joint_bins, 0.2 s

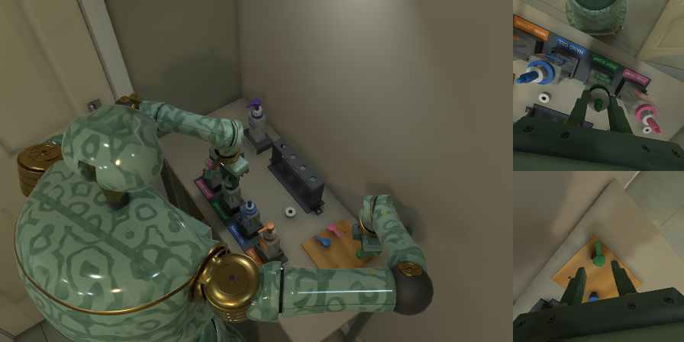R joints 97 62 -123 95 -111 69 -107, 446 -396 889, 1 0 -100, -85 -53 -1, 43. L joints 73 15 -79 103 112 -123 -66, 396 15 966, 0 1 -100, 22 98 1, 31. Torso joints 375. Base. Camera -161 -427 2025, 48 31 -82, 53 -85 -1

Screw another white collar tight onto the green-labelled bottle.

128 128 128 128 128 128 128 99 120 126 137 128 130 115 48 46 128 128 128 128
